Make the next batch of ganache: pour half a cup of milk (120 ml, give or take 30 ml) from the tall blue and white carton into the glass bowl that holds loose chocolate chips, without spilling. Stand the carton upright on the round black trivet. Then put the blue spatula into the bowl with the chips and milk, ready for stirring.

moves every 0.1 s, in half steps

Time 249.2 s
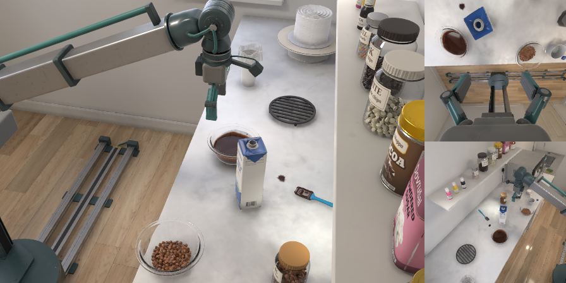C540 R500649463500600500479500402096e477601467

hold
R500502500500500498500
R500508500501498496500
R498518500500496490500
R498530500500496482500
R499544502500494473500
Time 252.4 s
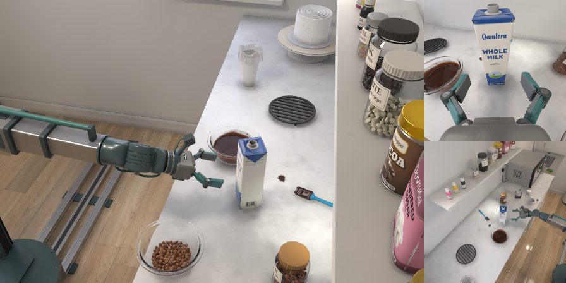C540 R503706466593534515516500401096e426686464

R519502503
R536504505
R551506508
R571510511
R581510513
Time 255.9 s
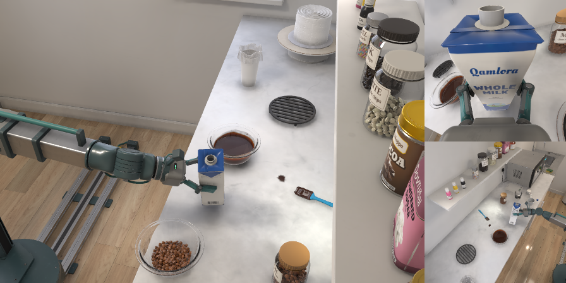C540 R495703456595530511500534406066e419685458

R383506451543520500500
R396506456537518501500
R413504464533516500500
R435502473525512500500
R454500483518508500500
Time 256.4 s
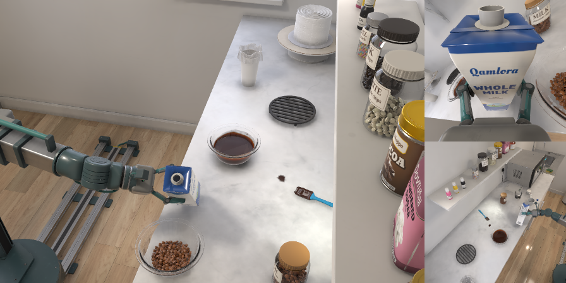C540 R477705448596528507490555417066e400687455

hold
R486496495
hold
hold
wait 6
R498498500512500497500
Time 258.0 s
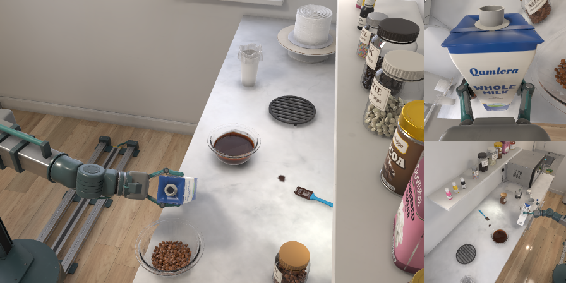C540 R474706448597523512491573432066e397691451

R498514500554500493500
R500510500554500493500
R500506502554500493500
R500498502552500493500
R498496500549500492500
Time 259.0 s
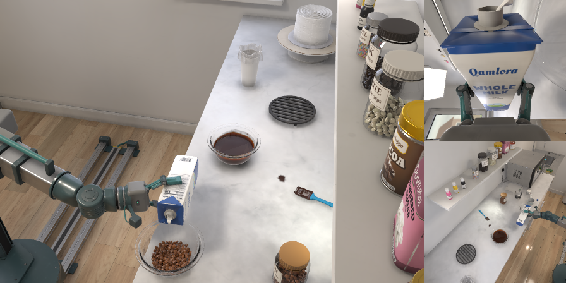C540 R474710448598504520498599487066e396703447

R500504500
R500500500510500498500
R498498500
hold
hold
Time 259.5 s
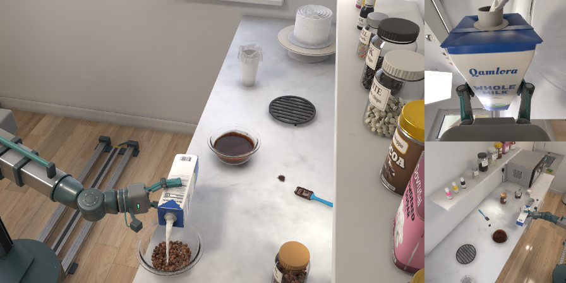C540 R474711448598502520499600494066e397705447

hold
hold
hold
hold
hold
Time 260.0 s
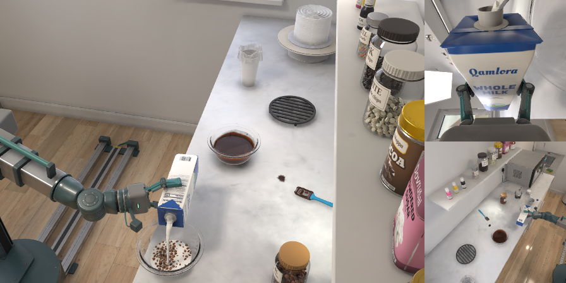C540 R474711448598502520499600494066e397705447

hold
hold
hold
hold
hold
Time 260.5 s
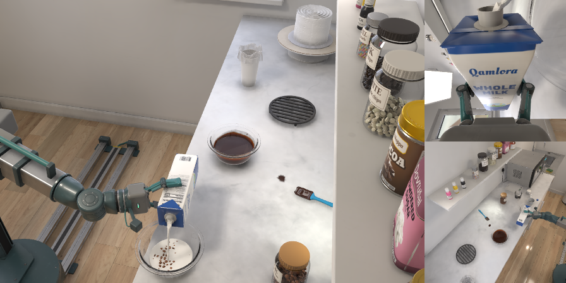C540 R474711448598502520499600494066e397705447

hold
hold
hold
hold
hold
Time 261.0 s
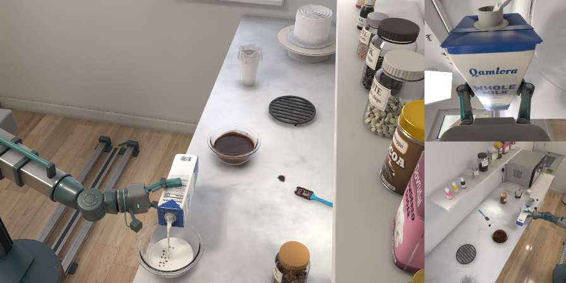C540 R474711448598502520499600494066e397705447

hold
hold
hold
hold
hold
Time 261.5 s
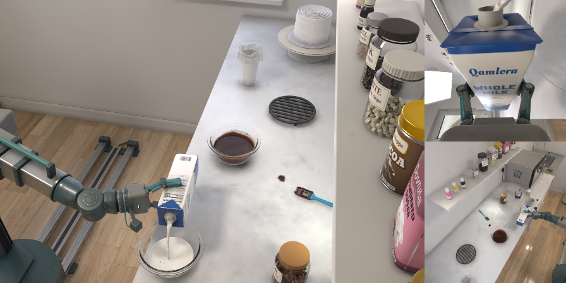C540 R474711448598502520499600494066e397705447

hold
hold
hold
hold
hold
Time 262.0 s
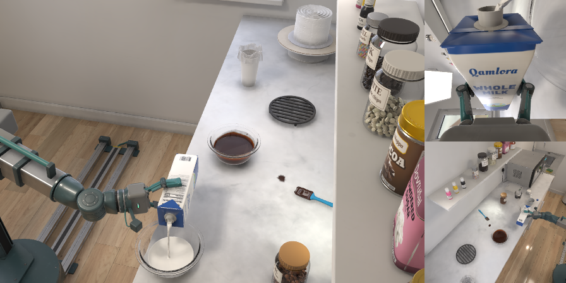C540 R474711448598502520499600494066e397705447

R500496500498500500500
R500490500490500500500
R500482500478500503500
R498478500466500504500
R498476500458500506500
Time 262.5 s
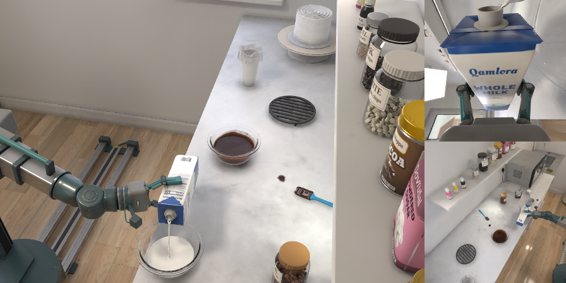C540 R474709448598506520498599484066e397702447

R501472504456500505500
R507466511453498503500
R518452524453494501500
R528440536452492499500
R537426550454488497500
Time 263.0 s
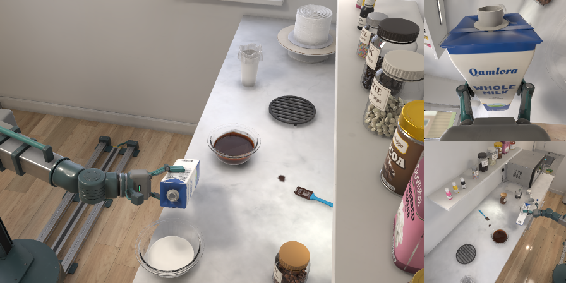C540 R477702451597515519495588452066e399691451

R542420562453486495500
R548418568455486495500
R554422575455484495500
R557432581455484495500
R563444585453484495500
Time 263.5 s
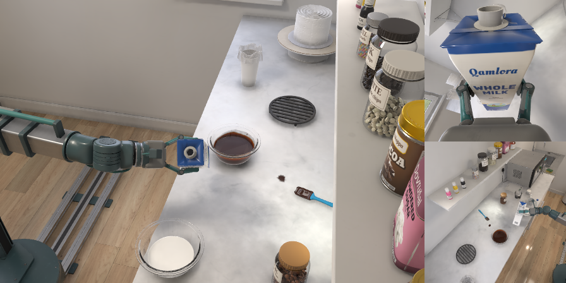C540 R487687464595520522503567426066e409677460

R566460593453484495500
R570472598453484495500
R573486601453484495500
R573492603453482495500
R576494605454482497500
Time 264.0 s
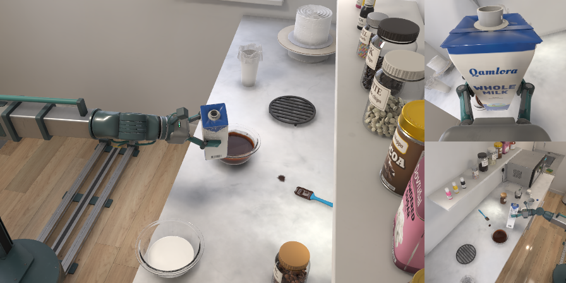C540 R501683483593526525513539409066e423670474

R576496607454482497500
R579496610456484497500
R582498615458486496500
R585498619466488496500
R586498621472490497500
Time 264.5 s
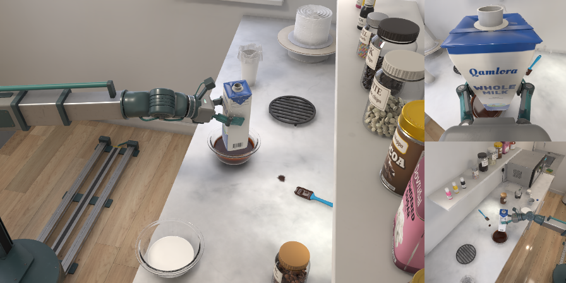C540 R517683505591532526524509403066e440667492

R585496619483492498500
R585496619489494499500
R585496619
R586496621
R586496621
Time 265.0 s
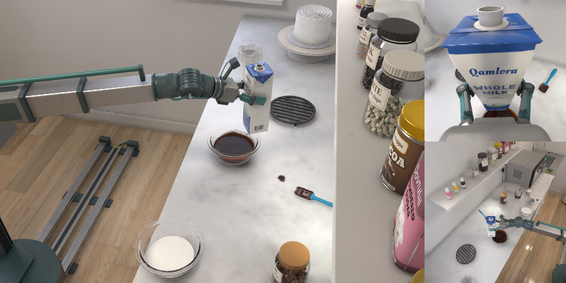C540 R535683529591534526527501404066e458666512

R586496621
R587496618
R586496621500500500500
R586498621
R586498621
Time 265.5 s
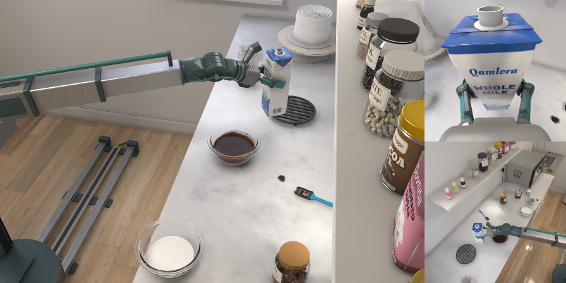C540 R552683552590534526527501404066e476666533

R586504621
R585510617
R578530606
R567550595
R550566570
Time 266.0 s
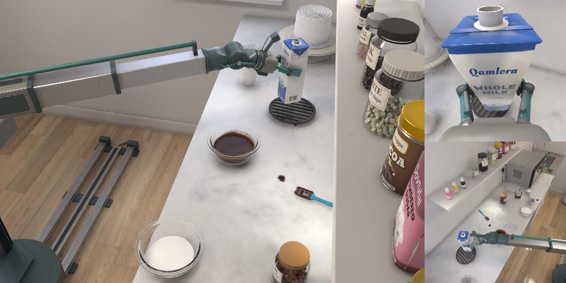C540 R569687575591534526527501404066e493669554

R533572549
R520560530
R511544518
R504524509
hold
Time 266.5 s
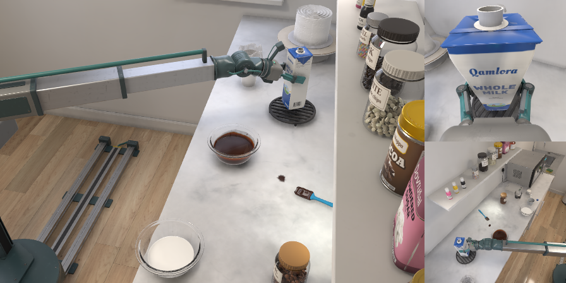C540 R574699582590534526527501404066e498680560

hold
hold
R500504500498500500500
R500510500
R498516500
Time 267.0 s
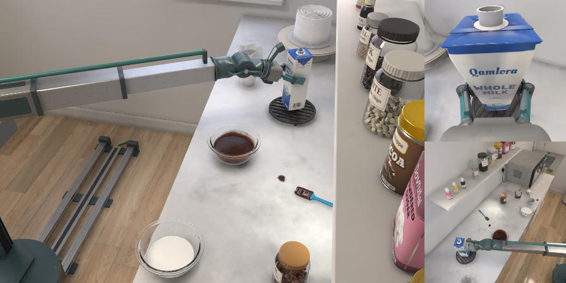C540 R574700582590534526527500404066e498681561

R498520499
R498518499
R498516499
R498510500
hold
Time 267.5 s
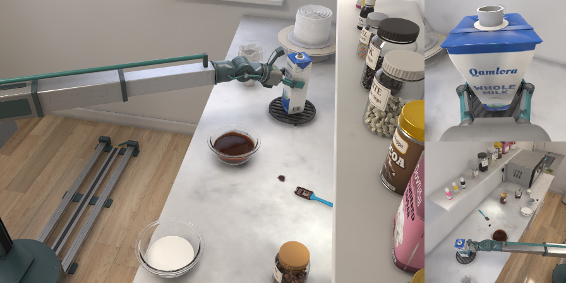C540 R574704582590534526527500404066e498684561

hold
R500500500500500500530
hold
hold
hold
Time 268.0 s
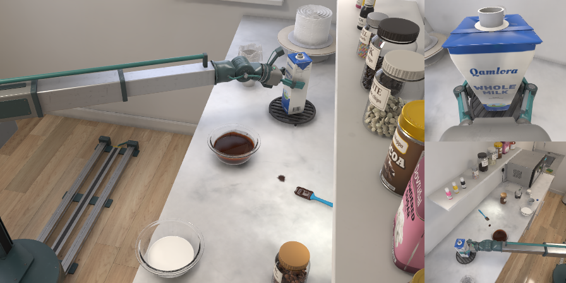C540 R574704582590534526527500404077e499684561

hold
hold
hold
hold
hold
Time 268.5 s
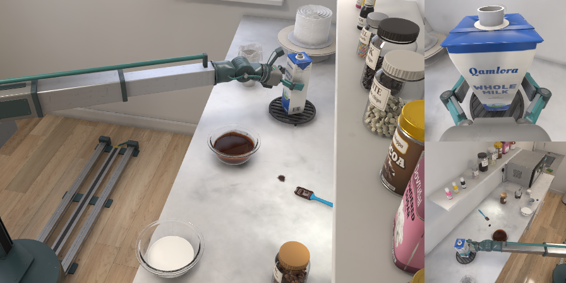C540 R574704582590534526527500404096e499685561

hold
R500502500
hold
hold
hold
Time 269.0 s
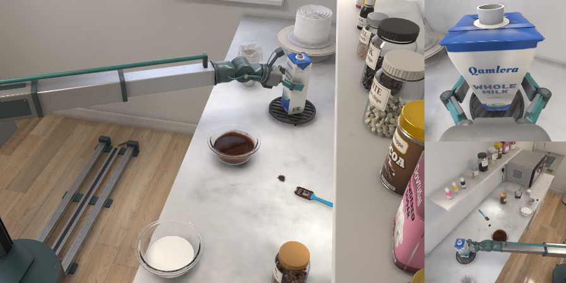C540 R574705582590534526527500404096e499685561

hold
R491498496
R478498493
R458494488
R440492482
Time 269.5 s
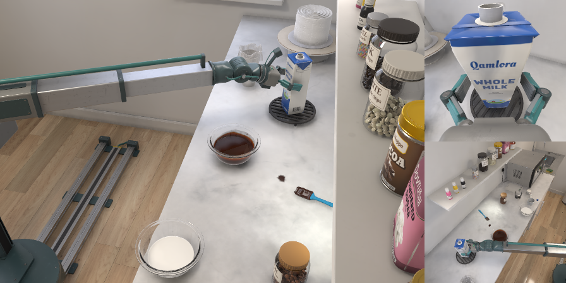C540 R571704581590534526527500404096e496685560

R426490475
R419490465500504502500
R431490445500508506500
R450492422501516512500
R478496396502524516500
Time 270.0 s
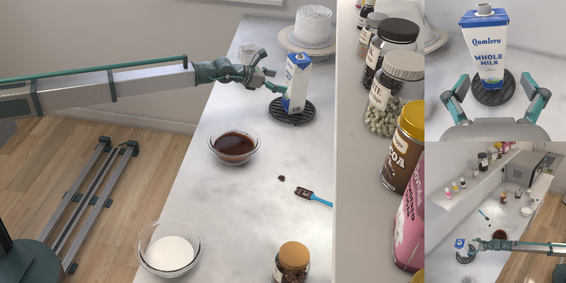C540 R558702573590536523524501403096e482682554

R498500375503530522492
R513508363504534524500
R520514357502536526484
R523524354503538528500
R523530354503538528484
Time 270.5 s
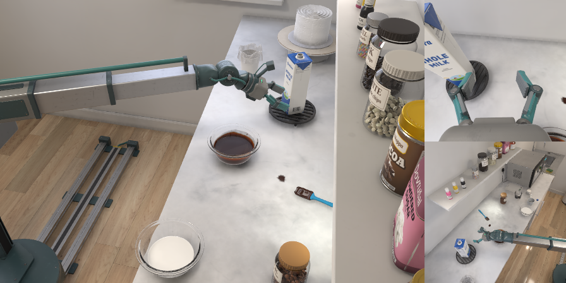C540 R559704547586550504502505400080e485676540

R523534352503538528500
R521536354503538528488
R519536355503538528500
R520536357503538528488
R520538357504538526500
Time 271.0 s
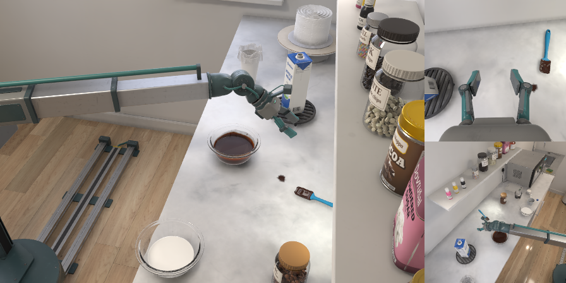C540 R563711518574566485475506403057e496674524

R521538354502538526489
R522540356502536526500
R522544358502532524495
R525550368503526520500
R525558378502520516500
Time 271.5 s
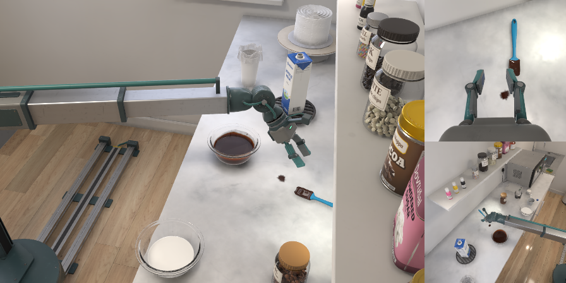C540 R568719490556577471453501412045e511676506

R526558399
R525554418
R518542442
R513532460500502500500
R507520480
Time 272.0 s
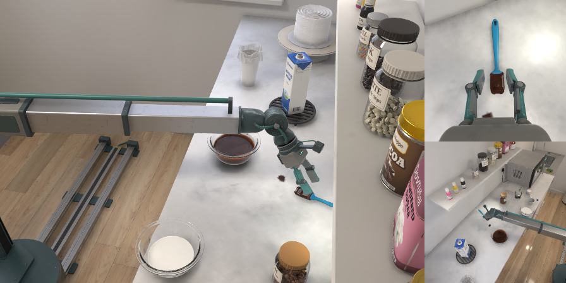C540 R572729474551580469448500415044e518684493

R504510491
hold
hold
hold
R505506497
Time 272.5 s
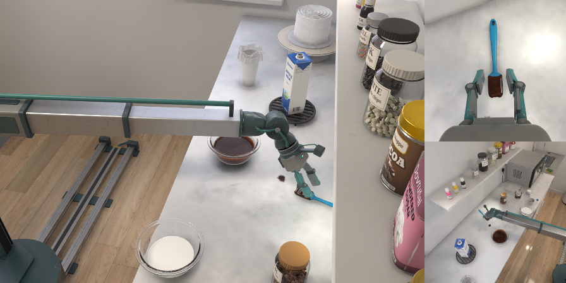C540 R572731473551580469448500415044e518685492

R511514493
R518526489
R521534486
R521534486
R517528487
